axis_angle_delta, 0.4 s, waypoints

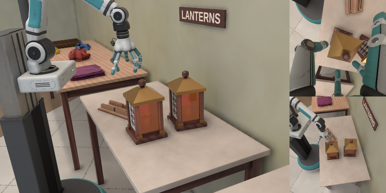R 500 -58 361, 6 0 -100, 98 -20 6, 90, tips 0 -53 147, 113 -37 129, 31 43 146, -31 43 146, -113 -37 129. Base. Camera 663 -1412 730, -6 93 -36, 100 4 -7

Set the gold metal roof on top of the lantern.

done
